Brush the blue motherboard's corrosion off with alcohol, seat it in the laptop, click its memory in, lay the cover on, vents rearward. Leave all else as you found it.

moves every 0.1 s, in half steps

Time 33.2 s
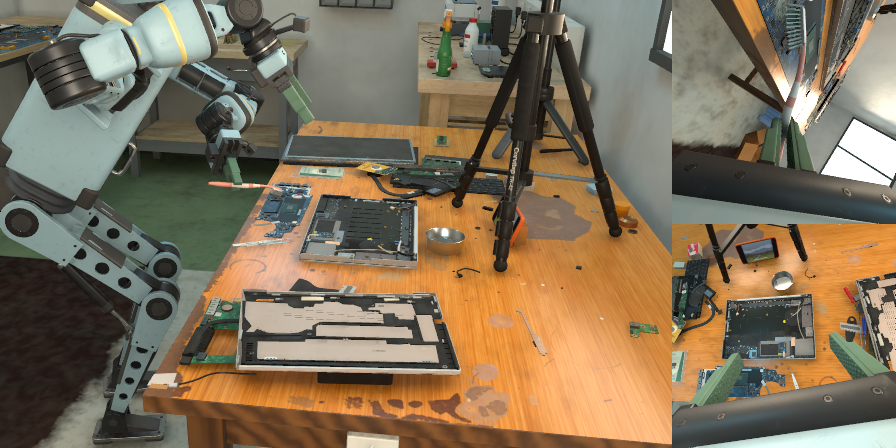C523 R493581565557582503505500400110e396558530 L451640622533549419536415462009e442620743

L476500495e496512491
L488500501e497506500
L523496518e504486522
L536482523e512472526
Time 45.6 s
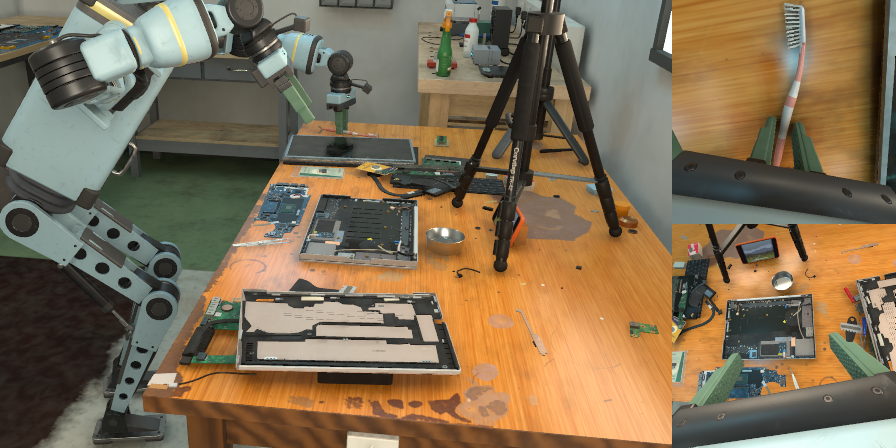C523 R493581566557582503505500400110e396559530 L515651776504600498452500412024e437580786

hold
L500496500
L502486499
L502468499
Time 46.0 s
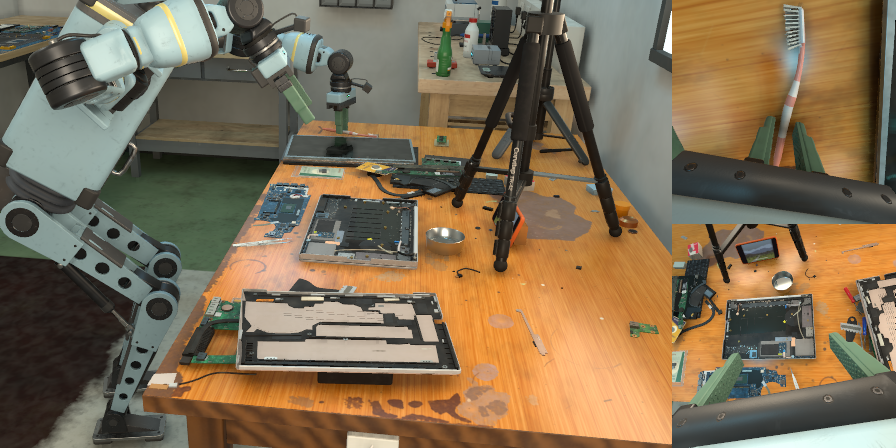C523 R493581566557582503505500400110e396559530 L515650776504600498452500412024e437580786

L500448500
L500440500
L500452500
L499474498
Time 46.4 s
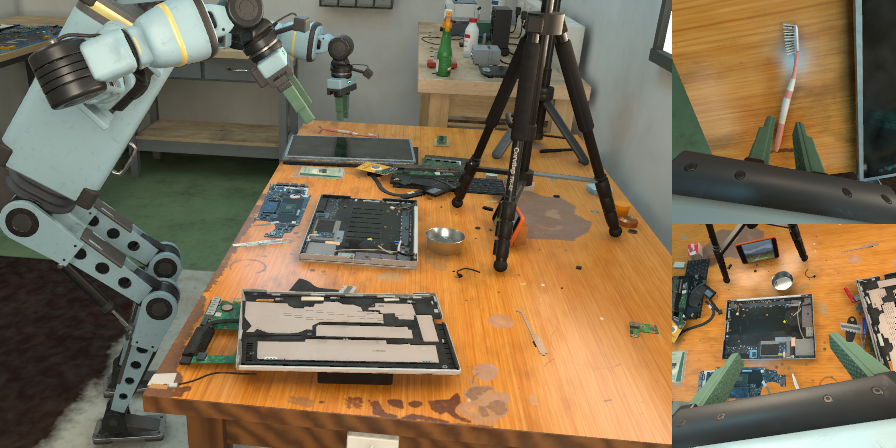C523 R493581566557582503505500400110e396559530 L515639775505600498452500412024e436575787

L500490500
hold
hold
hold
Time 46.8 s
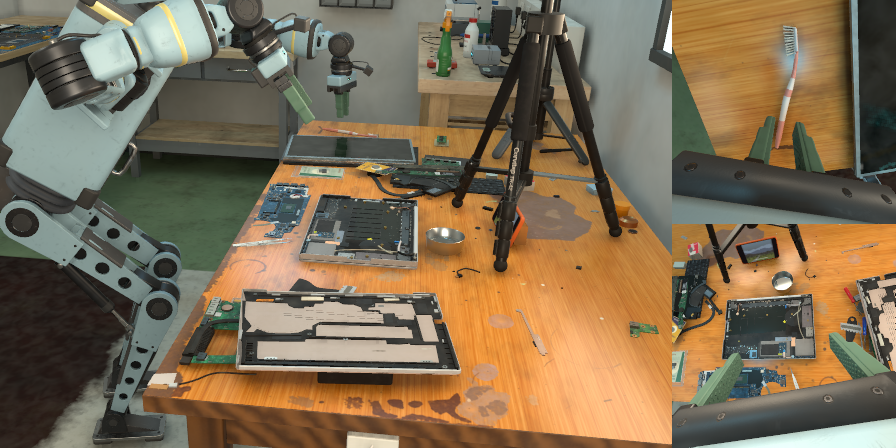C523 R493581566557582503505500400110e396559531 L515637775505600498452500412024e436574787

R494522526500502507500
R489544553501504514470
R488546555502502516500
R490538544502502513500
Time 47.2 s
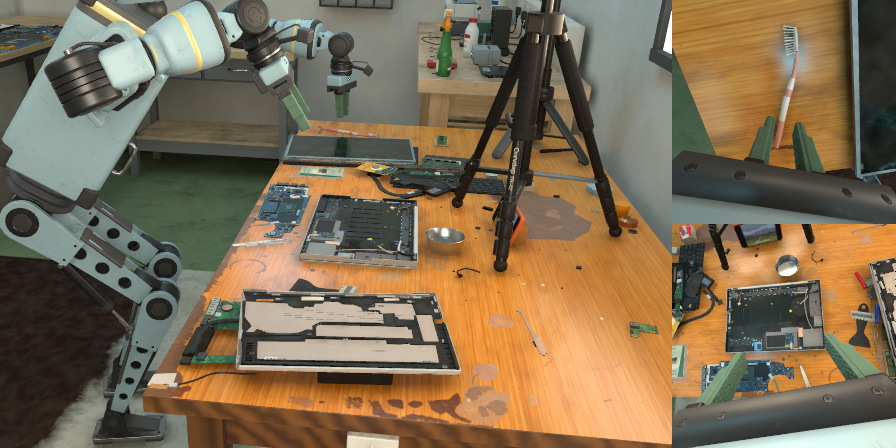C523 R491588574550586503504501400092e403563530 L515637776504600498452500412024e436574787

R490534537501504512500e532510504
R490534537501504512500e516472508
R488534541501502512500 L498500501499500498500
R483546552500502517500
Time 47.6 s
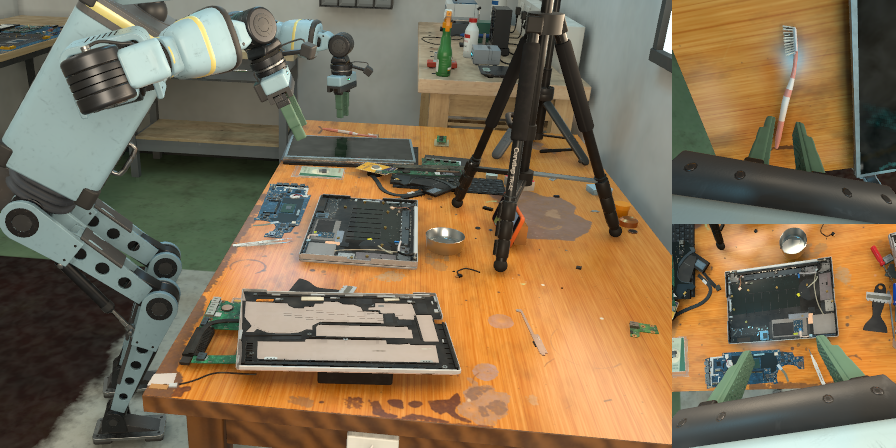C523 R489595582543590502501502400080e408559532 L515638775505600498452500412024e436574787

R478562565501504522500
R471576576502506526500
R465584582501508529500
R460590581501508532500
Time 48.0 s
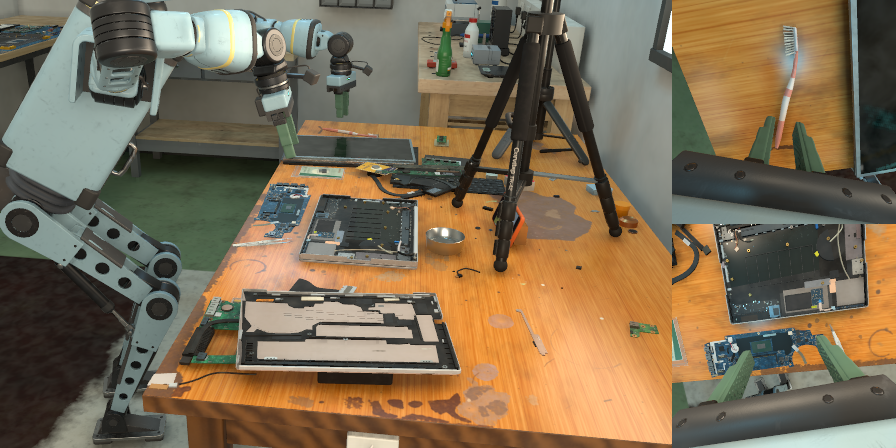C523 R484611598525597500496501400080e419542542 L515637775505600497452500412024e436574788

R456596579501508532500
R456590569501508529500
R461574555502506526500
R474548536500504517500
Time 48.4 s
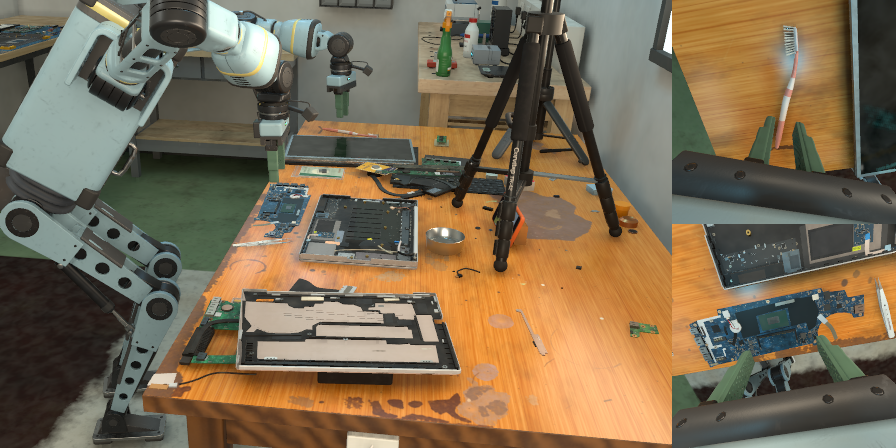C523 R475630614503600499491500400080e438536557 L515637776505600497452500412024e436574788

R488520514500502507500
R497504502
hold
hold
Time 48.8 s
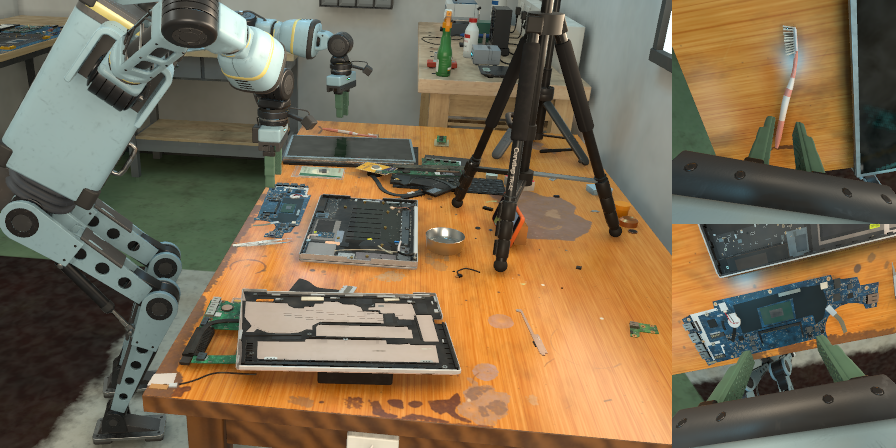C523 R473633616500600500490500401080e441537559 L515637775505600497452500412024e436574788

hold
R504518502
R507538503502500499500
R510556503
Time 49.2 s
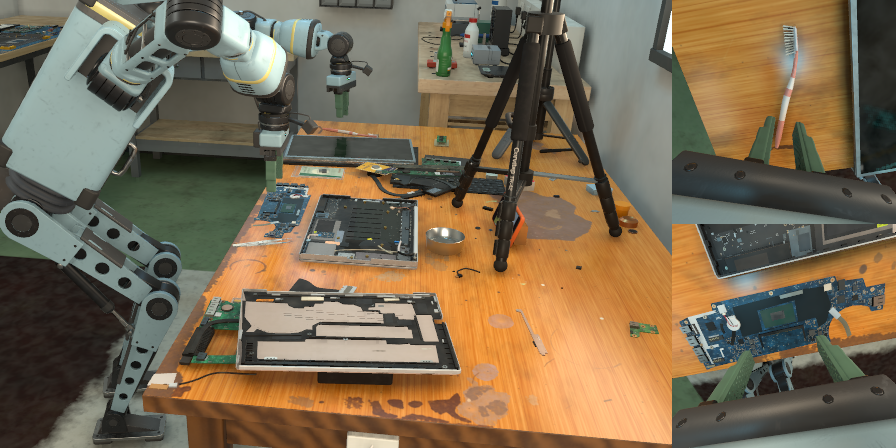C523 R474637616500600500490500401080e443538560 L515637776505600497452500412024e436574788

R510562503
R507552503e529530509
R503538500e517536493
R500524500
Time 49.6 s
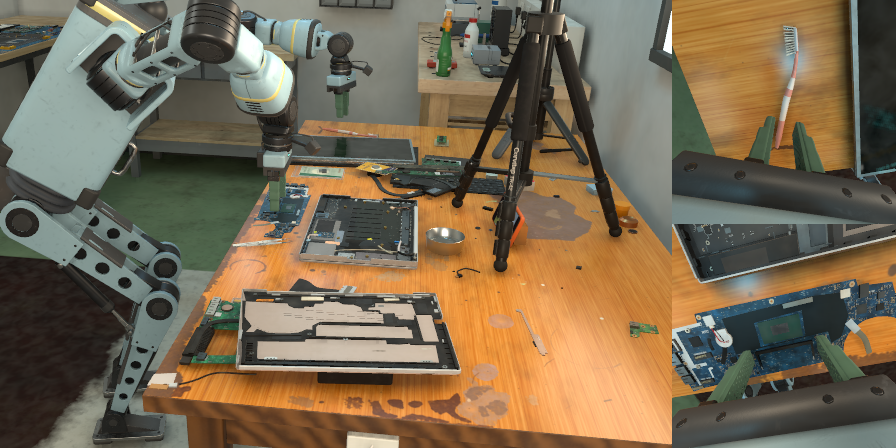C523 R475648617500600500490500401080e450545562 L515637776505600497452500412024e436574788

R500516500
hold
hold
hold
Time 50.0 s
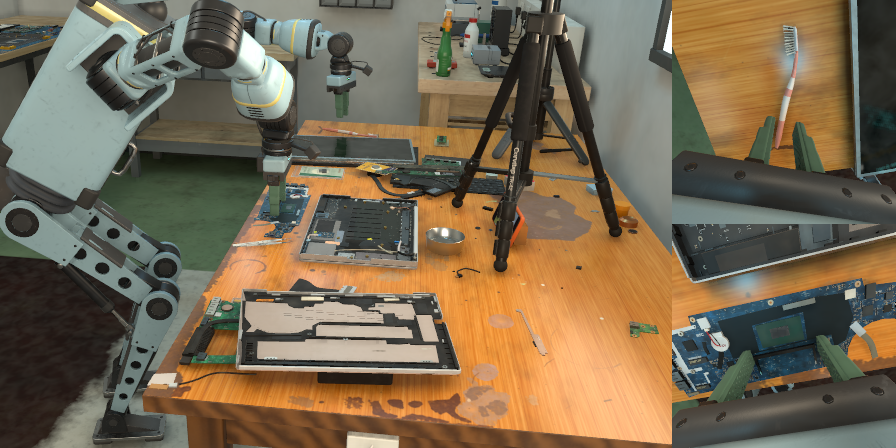C523 R475650617501600500490500401080e450546562 L515637776505600497452500412024e436574788

R500502500500500500480
hold
hold
hold
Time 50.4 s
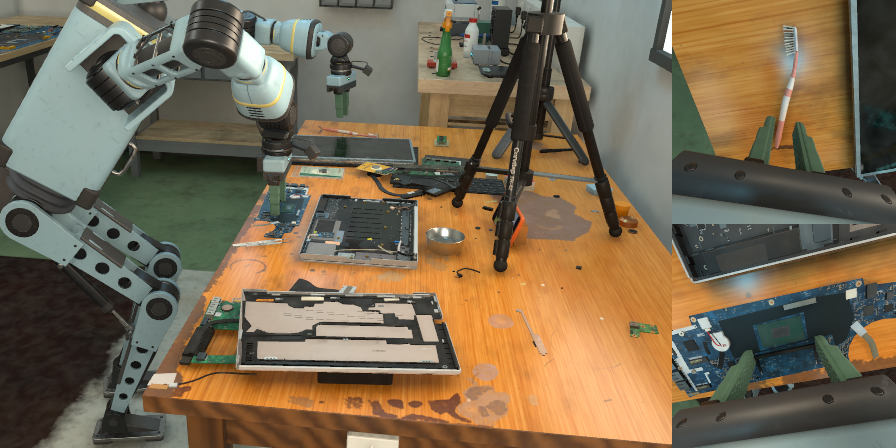C523 R475650617501600500490500401076e450546562 L515637776505600497452500412024e436574788

hold
hold
R499494498 L530498498498486487500
R499486498 L559496497496474474540e509502491
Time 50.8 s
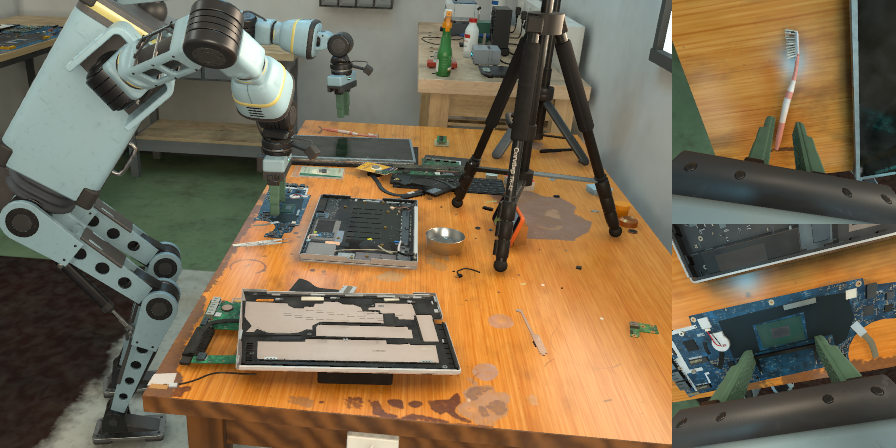C523 R475649617501600500490500401076e450546562 L517637775509600497456501410024e436575787

R500470500 L564494500491468467540e498502501
R501458502 L555490504487464462540e482500520
R501454502 L537492510487466465540
R500458500 L523492511488472469540
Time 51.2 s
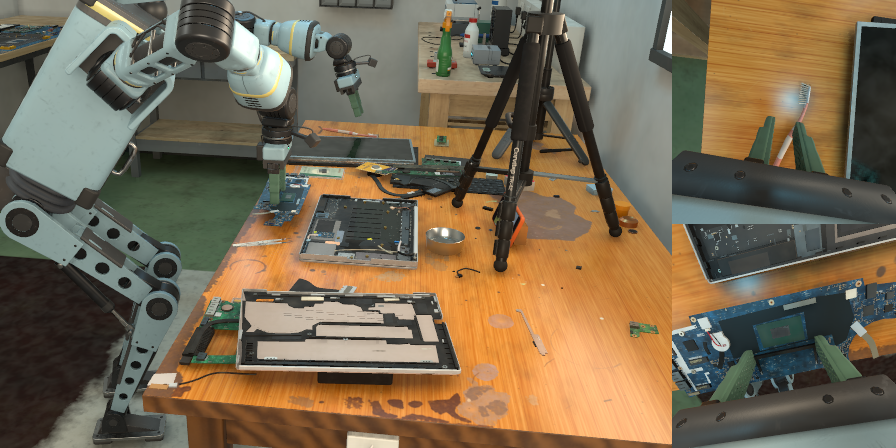C523 R475642617501600500490500401076e447543560 L529636776534594495480502402024e434575790

R500470500 L512496506491484481540
R500482500 L504498502497496492540
R500492500 L502500499499500498532
hold
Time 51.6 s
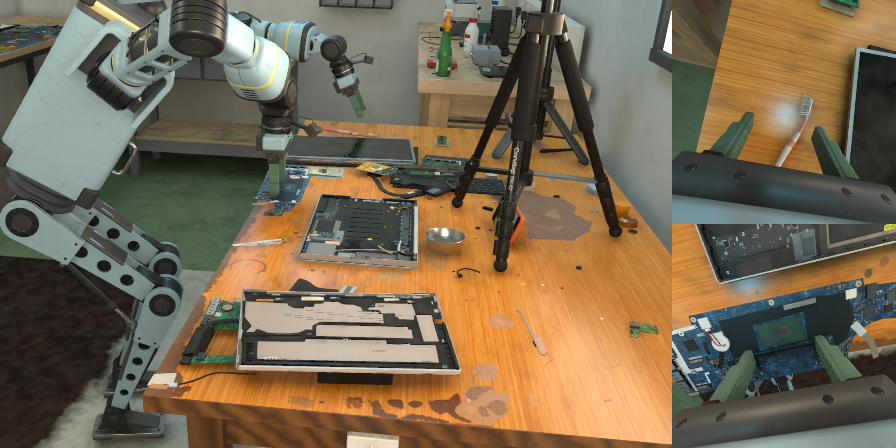C523 R475637617500600500490500401076e444541559 L530635777542590494487500401081e431576793

hold
hold
hold
hold
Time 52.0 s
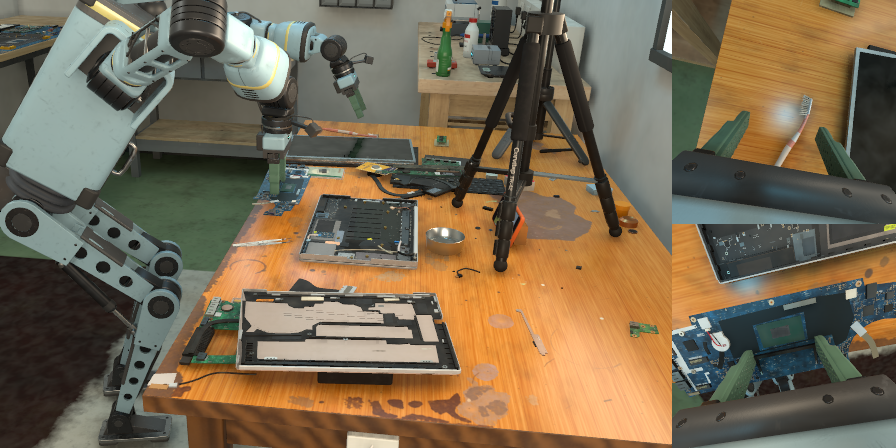C523 R475637617500600500490500401076e444541559 L530635777542590494487499401084e431576793

B503498500
B512493498
L502500499 B525487496
L505502496501500502500 B538480494
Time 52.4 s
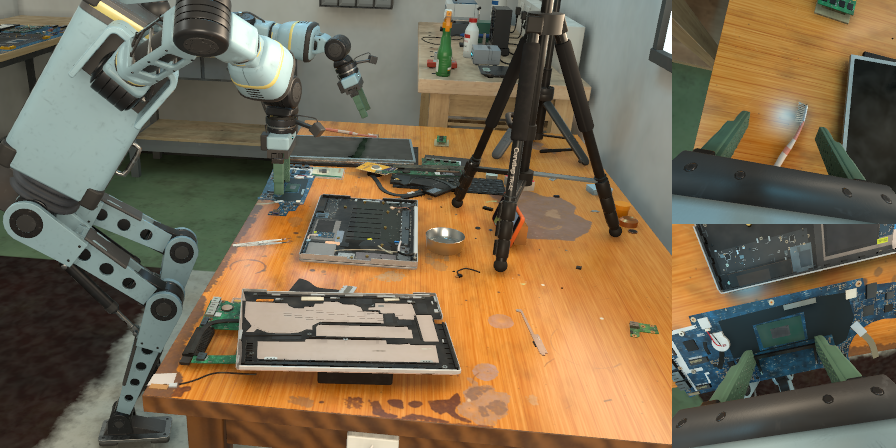C523 R480637614501600500489500401076e449541557 L536635774543590493486499401084e438576791

R506504498501500502500 L506504498 B547475493
B551473492
B551473492
B547475492
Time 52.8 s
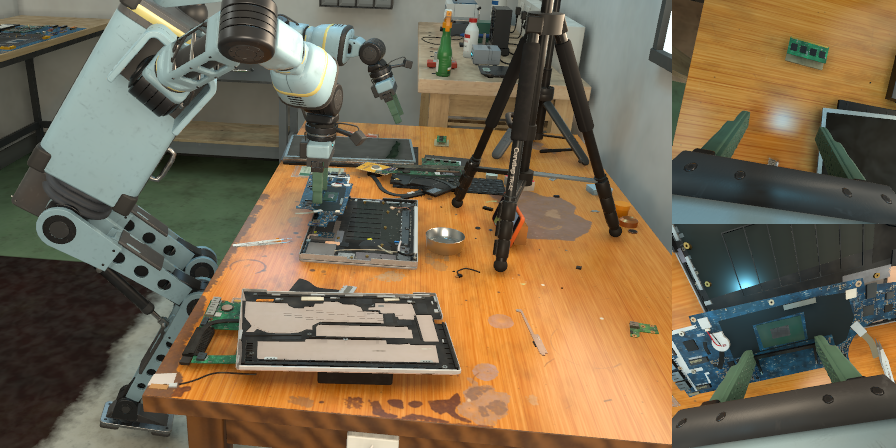C523 R502637603500600500487500401076e470541547 L562635762542591493484500401084e464575781

B540479493
B530484495
B518490497
hold
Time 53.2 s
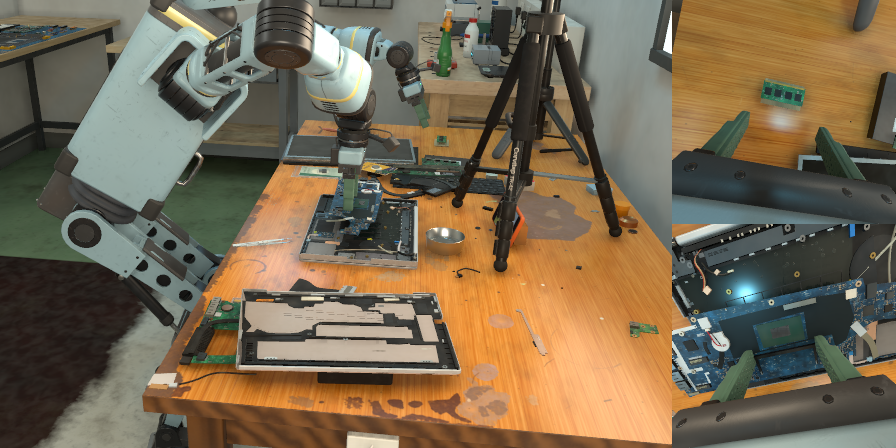C523 R517638596500600501485501401076e483541540 L579636753541591492482500402084e480575774

hold
hold
hold
hold
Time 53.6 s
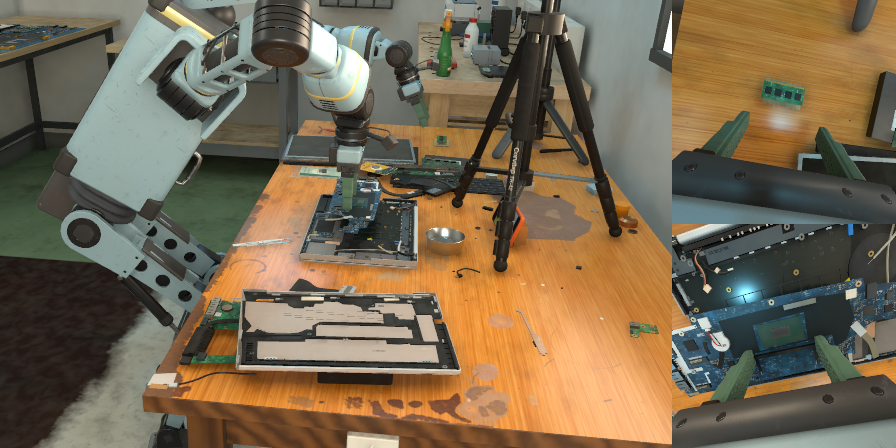C523 R515637596500600500485500401076e482541540 L578635754542591492482500402084e480575774

hold
hold
L508510501
L521522502500498500500
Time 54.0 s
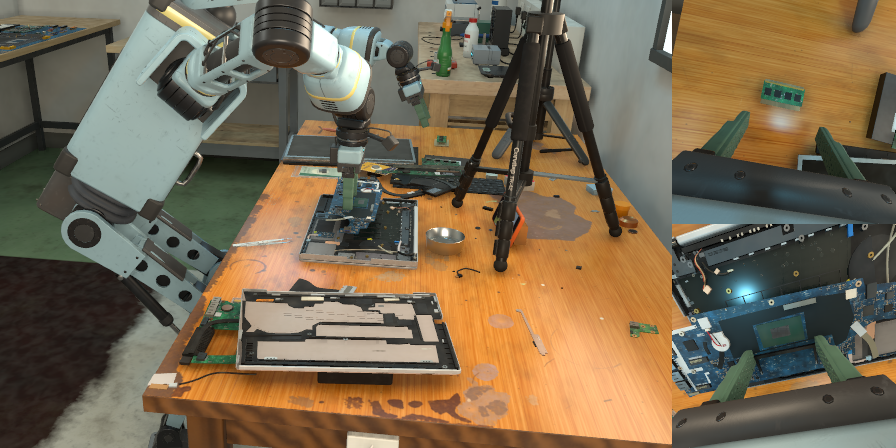C523 R516637596500600500485500401076e482541540 L579636754542590492482500402084e481576773

L534536500
L540542501500498500500
L534544500
L524536500502498499500
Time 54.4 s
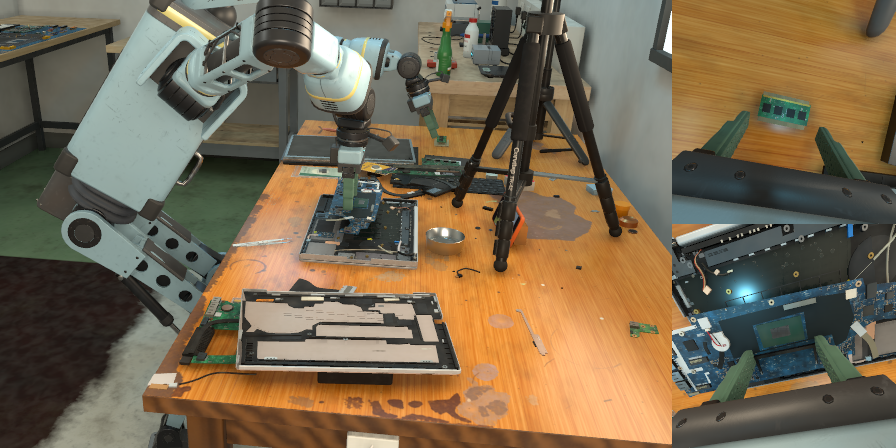C523 R516637596500600500485500401076e482541540 L586644754541591493483499401084e487582764

L514526499
L510516500
L506508501
hold
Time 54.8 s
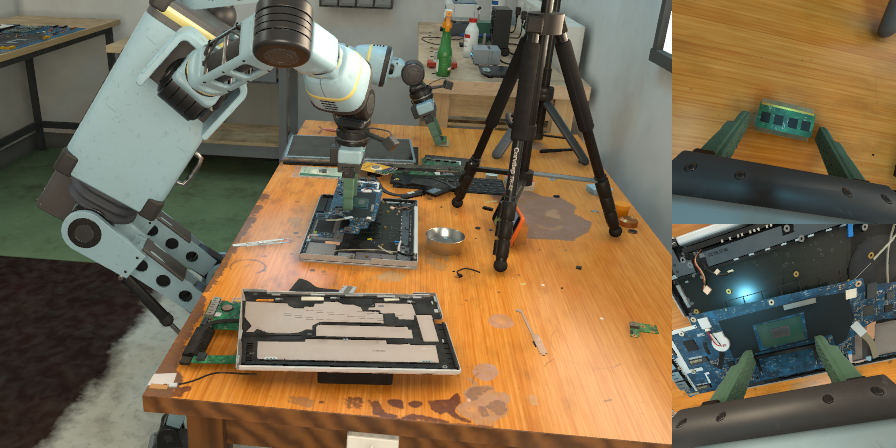C523 R516637596500600500485500401076e482541540 L589649753542591493484500401084e490585760

hold
hold
hold
hold
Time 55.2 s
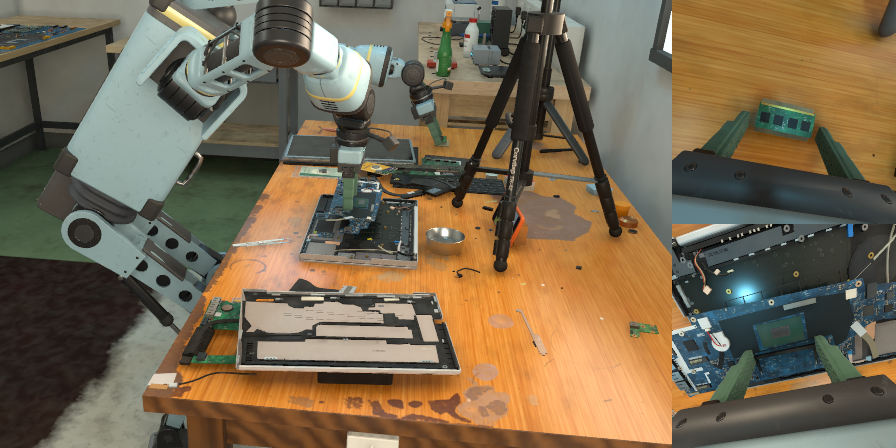C523 R516637596500600500485500401076e482541540 L589649754542591493484500401084e489586760

L498498501
hold
hold
hold
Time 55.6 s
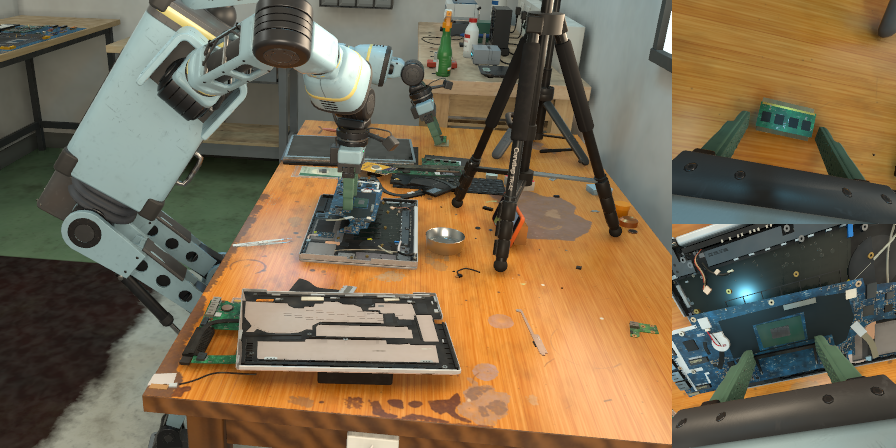C523 R516637596500600500485500401076e482541540 L588648754542590494484500401084e489585760

L500500500500500500492
hold
L500500500498500501500
L500502500498502501485
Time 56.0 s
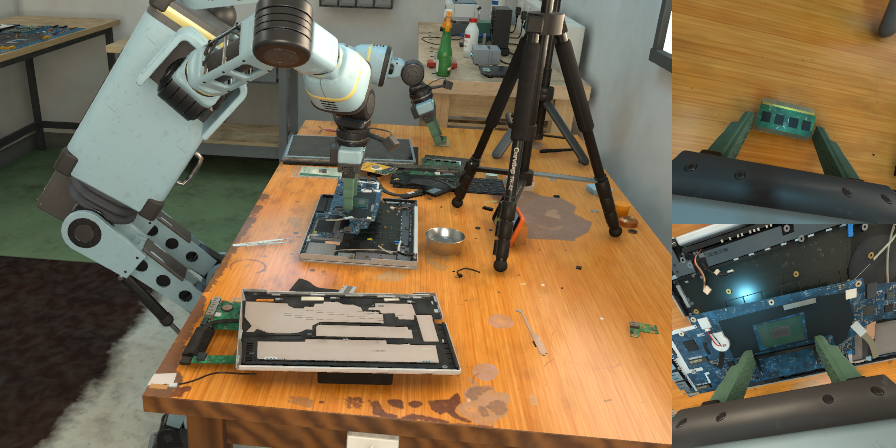C523 R516637596500600500485500401076e482541540 L588648754542591493484500401076e489585760

hold
hold
hold
hold
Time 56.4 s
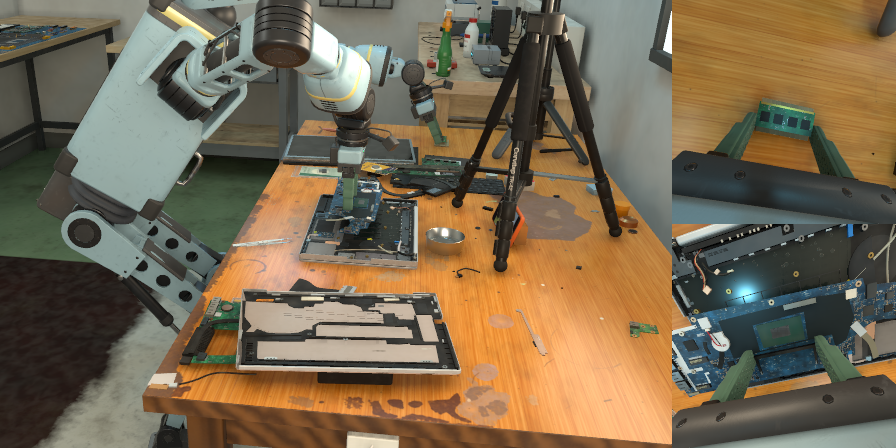C523 R516637596500600500485500401076e482541540 L588648754542591493483500401068e489586760

L500500500500500500490
hold
hold
R499496488 L500490500
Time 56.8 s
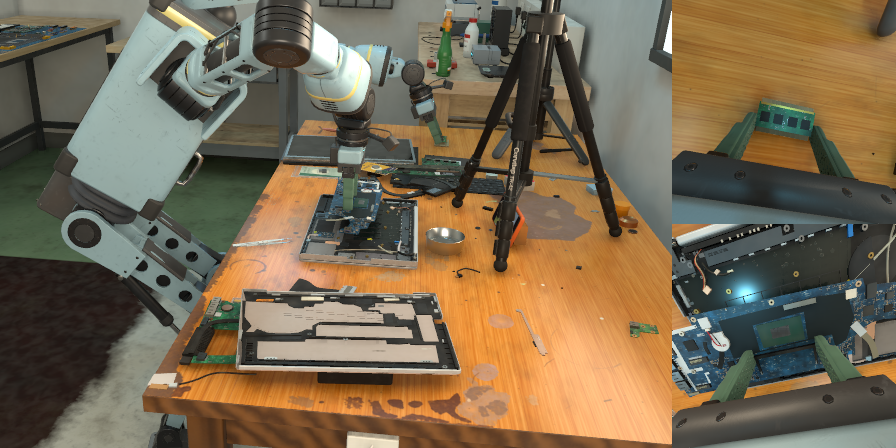C523 R516637596500600500485500401076e482541540 L588648754542591493483500401068e489586760

R498492474 L500478500
R498490467500498500500 L499460498
R498490467 L500450497
R498492470 L502458499
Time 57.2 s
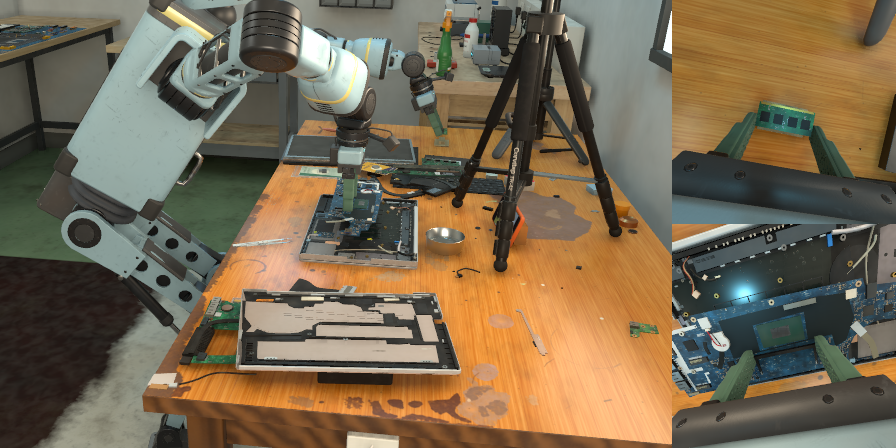C523 R515635590500600500486500401076e477543535 L589641753542591493483500401068e489582761

R498492474 L500476500501498502500
R498496484 L500488500
L500496500500500500500
hold
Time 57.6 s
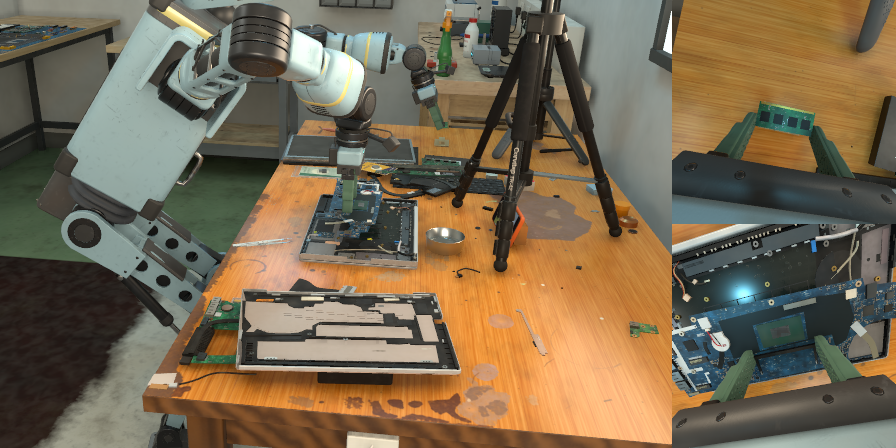C523 R515635586500600500486500401076e474544532 L589637753541591493484500401068e489580761

hold
hold
hold
R508510501
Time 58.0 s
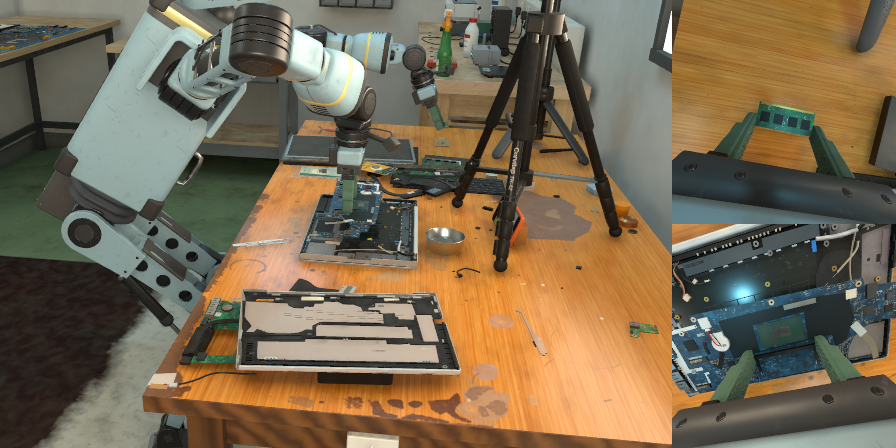C523 R515635586500600500486500401076e474544532 L589637753541591493484500401068e489580761

R517524503
R521534502499498498500
R521538502500498497500
R514532502
